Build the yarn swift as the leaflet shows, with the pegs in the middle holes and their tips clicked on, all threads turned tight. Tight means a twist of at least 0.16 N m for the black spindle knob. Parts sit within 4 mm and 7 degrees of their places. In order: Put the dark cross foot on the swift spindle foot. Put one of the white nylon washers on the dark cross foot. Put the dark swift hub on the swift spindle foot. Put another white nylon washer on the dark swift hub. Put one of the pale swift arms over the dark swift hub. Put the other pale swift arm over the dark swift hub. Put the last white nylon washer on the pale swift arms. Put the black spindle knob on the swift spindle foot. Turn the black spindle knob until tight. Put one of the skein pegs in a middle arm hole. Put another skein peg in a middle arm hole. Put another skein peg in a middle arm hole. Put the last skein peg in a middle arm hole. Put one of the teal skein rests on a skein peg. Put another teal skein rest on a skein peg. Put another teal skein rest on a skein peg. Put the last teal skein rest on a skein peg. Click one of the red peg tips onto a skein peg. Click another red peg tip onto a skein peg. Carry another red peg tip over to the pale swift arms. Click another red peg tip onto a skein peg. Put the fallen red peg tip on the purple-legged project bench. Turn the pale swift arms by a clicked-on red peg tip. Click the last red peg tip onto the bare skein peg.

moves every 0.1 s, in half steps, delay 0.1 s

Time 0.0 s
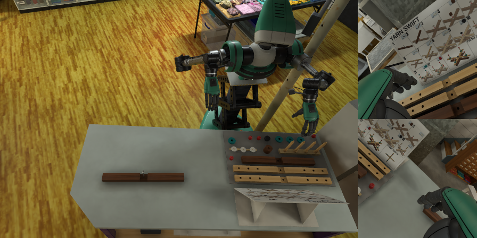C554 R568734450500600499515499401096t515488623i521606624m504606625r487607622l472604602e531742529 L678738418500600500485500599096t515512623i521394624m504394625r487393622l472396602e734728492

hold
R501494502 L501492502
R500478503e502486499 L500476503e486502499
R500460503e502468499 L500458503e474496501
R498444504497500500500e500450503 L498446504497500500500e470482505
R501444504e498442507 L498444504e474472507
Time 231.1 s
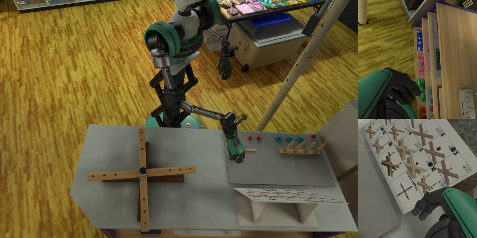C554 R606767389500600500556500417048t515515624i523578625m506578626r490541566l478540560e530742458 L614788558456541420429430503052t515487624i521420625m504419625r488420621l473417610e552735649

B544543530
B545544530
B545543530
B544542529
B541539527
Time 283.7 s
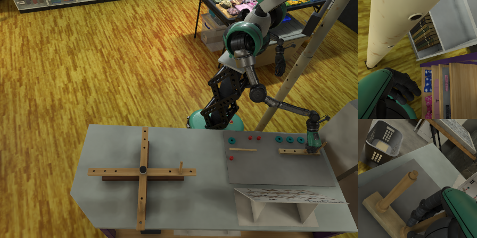C554 R725798418500600500527500404005t515537623i524555625m506558625r491540560l479540554e639744476 L715788573459541418429430500052t515487624i521420625m504419625r488420621l473417610e648735661

R500462500
R496440498
R467430487500504500500r499501499l500501498
R432438472500508500500t501512496i498494498r499501499
R403456460501512502500t501514495i498493498m500493497
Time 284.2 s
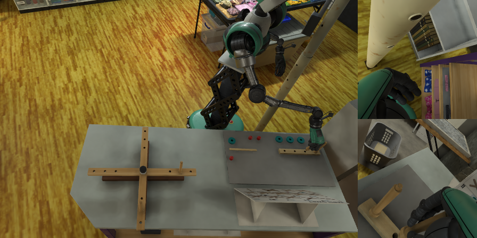C554 R721786417500600500525500403005t516537623i524555625m506558625r490541557l478541552e633745473 L715788574459541418429430500052t515487624i521420625m504419625r488420621l473417610e648735661

R390472453501514502500t501516494i498492497m500492496r500501499
R382480454501514502500t501517494r500502499
R382482457500514500500i498492497m500491496
R383480464500514500500
R382480468501514502500e413500492
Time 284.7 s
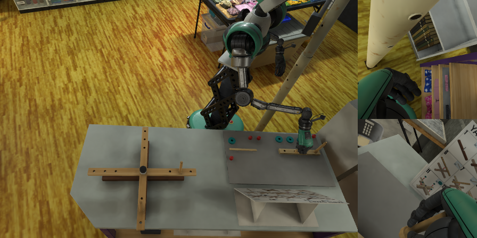C554 R696779406500600500515500401005t515537624i524555625m506558625r490543556l478542551e617748470 L715788573459541418429430500052t515487624i521420625m504419625r488420621l473417610e648735661

R381480474501514502500
R380480478501516502500
R378480482500516500500
R378480485500516500500
R382480490501514502500
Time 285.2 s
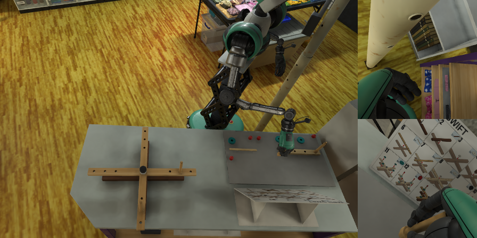C554 R665774399501600500501500400005t515537624i523555625m507558625r490543556l478542551e595747470 L715788573459541418429430500052t515487624i521420625m504419625r488420621l473417610e648735661

R391480492501514502500
R415484495500510503500
R444490496500508503500
R472496498t501515495
Rt501511497i499495498m499493497
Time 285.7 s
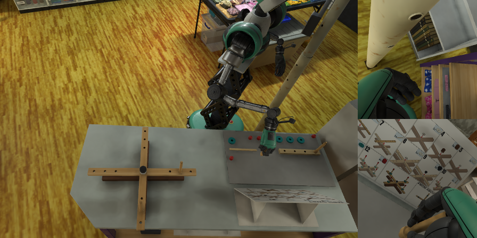C554 R640770396500600500491500400005t515537624i523555625m507558625r490543556l478542551e579746475 L715788574459541418429430500052t515487624i521420625m504419625r488420621l473417610e648735661

R500500500500500500500
hold
hold
Rt501510496m500494497 B498497494
B495491482
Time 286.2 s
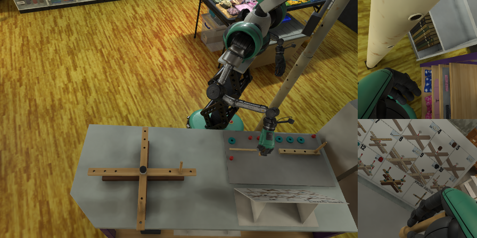C554 R639770396500600500491500400005t515537624i524555625m506558625r490543556l478542551e579746475 L715788573459541418429430500052t515487624i521420625m504419625r488420621l473417610e648735661

B492484468
B488477456
B484472445
B481467436
B479464428
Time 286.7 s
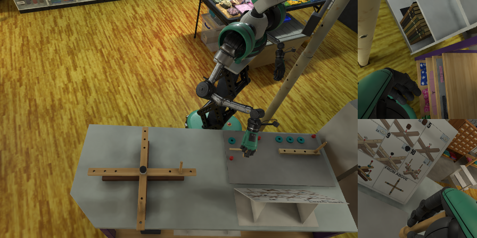C554 R605770392500600500476500403005t515536624i524555625m506558624r490543556l478542551e553746480 L705788557448541425430429510052t515487624i521420625m504419625r488420621l473417610e651735652

B477462423
B476461419
B476460419
B477460420
B478462425
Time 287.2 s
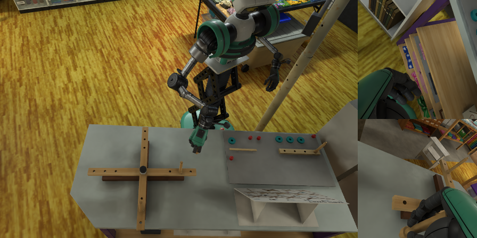C554 R545770397500600500453500412005t515536624i524555625m506558624r490543556l478542551e519746493 L682788532431541440435430527052t515487624i521420625m504419625r488420621l473417610e654735638

B480466431
B483470440
B486475449
B489480461
B493487474
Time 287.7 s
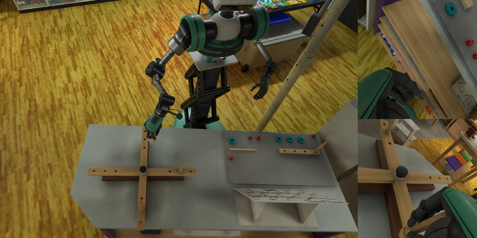C554 R487770417500600500433500426005t515536624i524555625m506558624r490543556l478542551e485746517 L654788514418541459443430543052t515487624i521420625m504419625r488420621l473417610e652735623

B497494488
hold
hold
R504498499
hold
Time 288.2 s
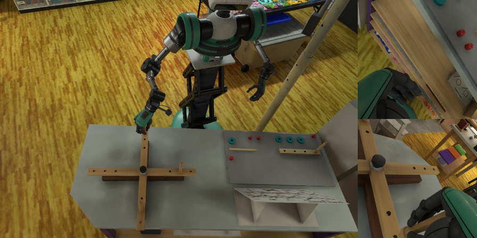C554 R481770421500600500430500428005t515536624i524555625m506558624r490543556l478542551e483746520 L651788512417541462445430545052t515487624i521420625m504419625r488420621l473417610e652735622

hold
hold
hold
hold
R497516503499502498500
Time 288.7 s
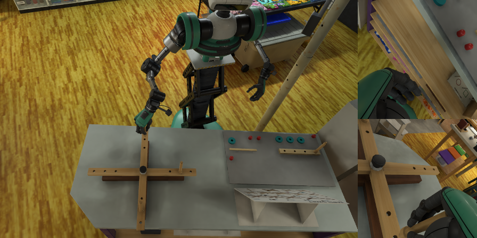C554 R481770421500600500430500428005t515536624i524555625m506558624r490543556l478542551e483746520 L650788512417541462445430545052t515487624i521420625m504419625r488420621l473417610e652735622

R492534507
R492540507499502498500
R497530503
R500516500
hold
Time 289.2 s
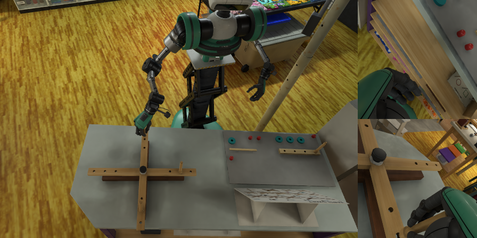C554 R480777422501600499429500429005t515536624i524555625m506558624r490543556l478542551e484748523 L650788512417541462445430545052t515487624i521420625m504419625r488420621l473417610e652735622

hold
hold
R500500500
R502504499
R502506499
R502508499
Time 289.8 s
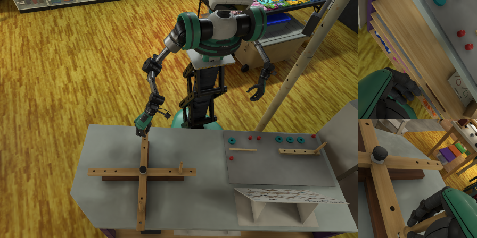C554 R480778421501600499429500429005t515536624i524555625m506558624r490543556l478542551e484748523 L650788512417541462445430545052t515487624i521420625m504419625r488420621l473417610e652735622

R500510500497500500500
R500510503494500500500
R500510506493500501500
R500510506493500501500
R500512506494500500500
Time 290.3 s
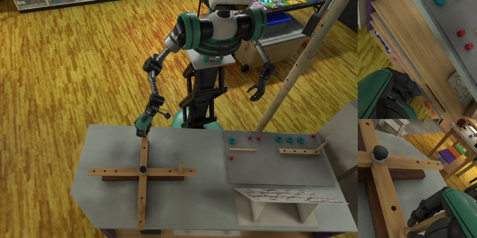C554 R480780422500600495430497429005t515536624i524555625m506558624r490543556l478542551e485749526 L650788512417541462445430545052t515487624i521420625m504419625r488420621l473417610e652735622

R500512503494500500500
R500512503494500500500
R501512504493500501500
R501512504494500500500
R501512502
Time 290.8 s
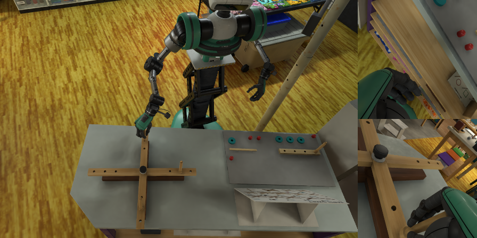C554 R480783423500599490430493429005t515536624i524555625m506558624r490543556l478542551e486750529 L650788512417541462445430545052t515487624i521420625m504419625r488420621l473417610e652735622

R500512500t500511497i499494498m500493497
R499516498500500500500t500514496m500492497
R499518498t501516495i498493497m500491496
R502522499t501518494
R502524499t501518493
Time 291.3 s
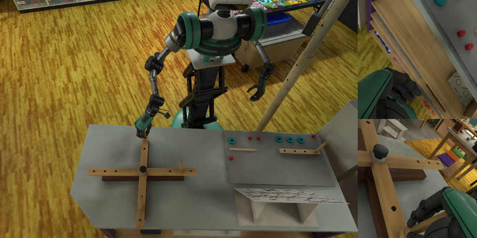C554 R480785422500599488430492430004t515536624i523553624m506557624r490543556l478542551e487751530 L650788512417541462445430545052t515487624i521420625m504419625r488420621l473417610e652735622

R499502498500500500500
R499500498502500499500
R499504498
hold
hold
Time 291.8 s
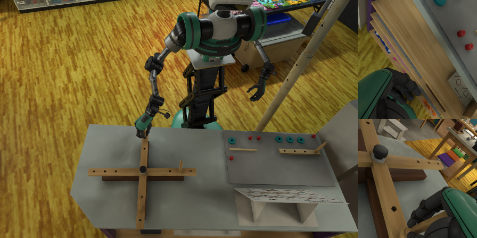C554 R479784422501599488429492430005t515536624i523554624m507557624r490543556l478542551e487751530 L650788512417541462445430545052t515487624i521420625m504419625r488420621l473417610e652735622

hold
R501500502503498500500
R503494500507498499500
R500486497511500501500
R499480493511500501500t501515495i499495499m499492496
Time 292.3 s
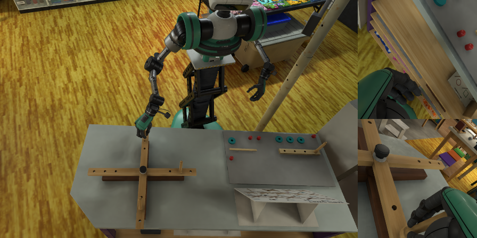C554 R480783423501600491430495429005t515536624i523554624m507557624r490543556l478542551e486751530 L650788512417541462445430545052t515487624i521420625m504419625r488420621l473417610e652735622

R501476492511500501500t500512496i499497499m499493497
R502478493511500501500
R500480497
R499484498i499496499
R500488500
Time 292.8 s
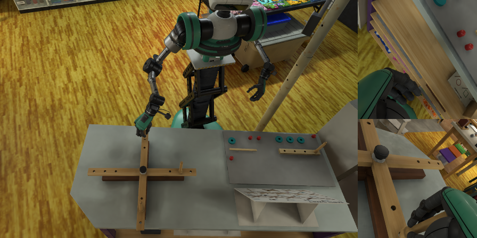C554 R480778422500600499430500429005t515536624i523555625m506557624r490543556l478542551e485748523 L650788512417541462445430545052t515487624i521420625m504419625r488420621l473417610e652735622

R500492500
hold
R500498500
hold
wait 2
R499504498
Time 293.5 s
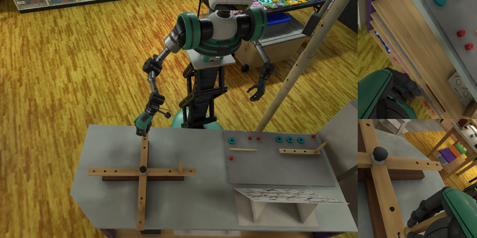C554 R480777422500600499430500429005t515536624i523554625m506557624r490543556l478542551e485748523 L650788512417541462445430545052t515487624i521420625m504419625r488420621l473417610e652735622

R500508497497500500500
R500512497
R500512500
R500512503498500501500
R500512503496500501500
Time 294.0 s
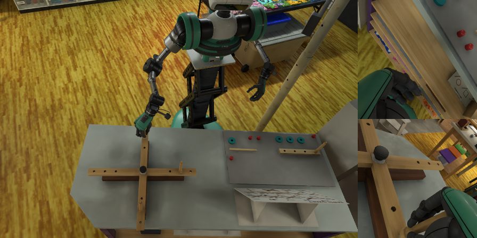C554 R480779421500600498430498429005t515536624i523554625m506557624r490543556l478542551e485749524 L650788512417541462445430545052t515487624i521420625m504419625r488420621l473417610e652735622

R500512503494500500500
R500510503493500501500
R501510504492500499500
R501512504493500498500
R501512504494500500500
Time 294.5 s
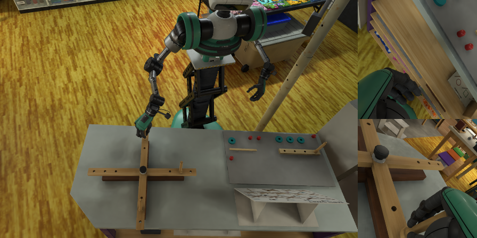C554 R480782422501600492430494429005t515536624i523554625m506557624r490543556l478542551e487750528 L650788512417541462445430545052t515487624i521420625m504419625r488420621l473417610e652735622

R500512503493500501500
R500512503
R500512500
R500512500t500511497i499497499m500495498
R500514500t501513495i499496498m500494497
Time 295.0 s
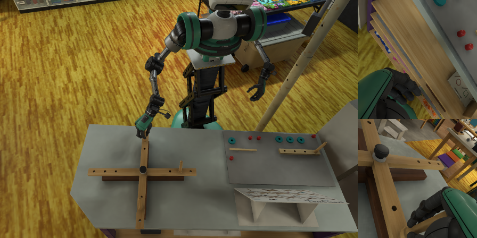C554 R480785422500599488430492429005t515536624i523554625m506557624r490543556l478542551e487751530 L650788512417541462445430545052t515487624i521420625m504419625r488420621l473417610e652735622

R500516500500500500500t501515495i499495498m500493497
R500518497t501517494i499494498m500492496
R500518497t501518494i499494498
R500520497t501518493
R500522497
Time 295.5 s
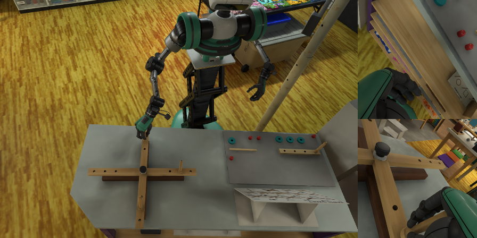C554 R480787422500599488430491429004t515536624i524553625m506557624r490543556l478542551e488752530 L650788512417541462445430545052t515487624i521420625m504419625r488420621l473417610e652735622

R500524497
R500524497
R500526497e500500503
R500526497e498500501
R499526498
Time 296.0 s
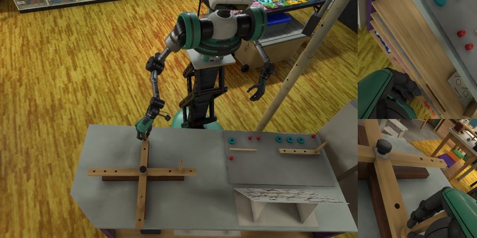C554 R480789422500599488430491429004t515536624i524553624m506557624r490543556l478542551e488752530 L651788512417541462445430545052t515487624i521420625m504419625r488420621l473417610e652735622

R500530497t503519493i498494497m500493497
R497502497502500499500
hold
R497506497
hold
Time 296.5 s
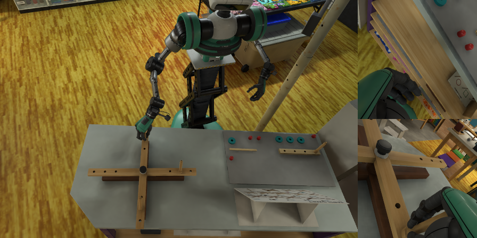C554 R480789422500599488430491429004t515536624i523553624m506558624r490543556l478542551e488752530 L650788512417541462445430545052t515487624i521420625m504419625r488420621l473417610e652735622

hold
hold
R499502498504502499500
R499496498507502499500
R499490496510500499500
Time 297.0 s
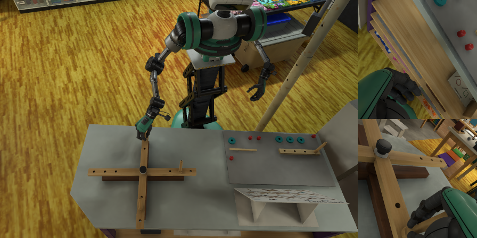C554 R480788422500599489429493430004t515537624i523553624m506558624r490543556l478542551e488752530 L650788512417541462445430545052t515487624i521420625m504419625r488420621l473417610e652735622

R500484494511500501500
R500482494511500501500t501511497i499496499m499493498
R502484496508500501500
R506490498506500500500t501512496
R513496499i499495498
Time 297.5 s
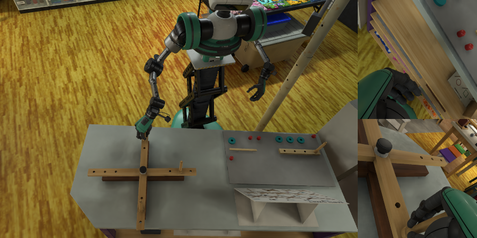C554 R480785421500600498430498429005t515537624i523554625m505558625r490543556l478542551e487750524 L650788512417541462445430545052t515487624i521420625m504419625r488420621l473417610e652735622

R524498500t501511496i499496498m500494497
R537500500t501509497m501495498
R550500496
R559500491t500511496
R566498484t500512496i499494498m500494498
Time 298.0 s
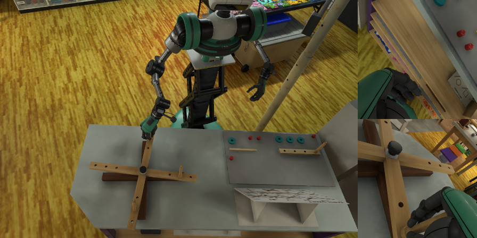C554 R490785421500600498429498429005t516536624i524554625m506558625r490543556l478542551e490752522 L650788512417541462445430545052t515487624i521420625m504419625r488420621l473417610e652735622

R572500479t499514495i498493498m499493497
R577500470t499517494i498492497m499492496
R578500461e536504450
R577500451t498516494e539500442
R573500444t498515494
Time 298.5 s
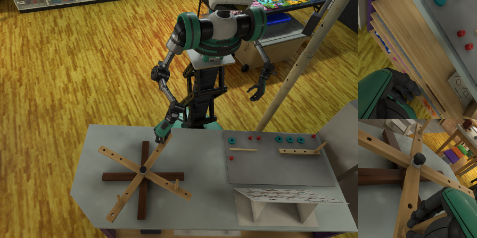C554 R509785413500600498429499429003t517537624i523553625m505557624r490543556l478542551e499754511 L650788512417541462445430545052t515487624i521420625m504419625r488420621l473417610e652735622

R569500436t497514494i499494497m501493497
R561498430
R553498424
R545500424t497516494
R535500424t497517493m500492496
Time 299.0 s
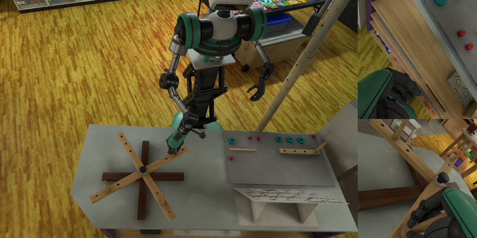C554 R524785397500600499429499429004t517537624i524553624m506557624r490543556l478542551e511751497 L650788512417541462445430545052t515487624i521420625m504419625r488420621l473417610e652735622

R526500427
R519500430
R511500437t496517493
R505498448
R503498458
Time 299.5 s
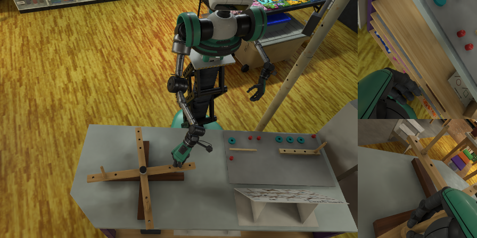C554 R530785378500600499429499429004t517537624i524553624m507558624r490543556l478542551e524740479 L650788512417541462445430545052t515487624i521420625m504419625r488420621l473417610e652735622

R500500470
R498500480
R498500491
hold
hold
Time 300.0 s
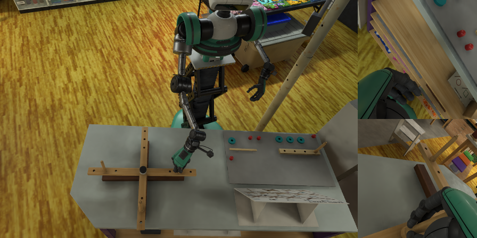C554 R530785374500600499429499429004t517537624i524553624m507558624r490543556l478542551e527735476 L650788512417541462445430545052t515487624i521420625m504419625r488420621l473417610e652735622

hold
Rt494511496i499497499m499494497
Rt497505499i499498500m500497499
R499498498t501500500i500499500m501500500
Rt501500500i500501500m501501500
Rt501499500i500502500m500502500
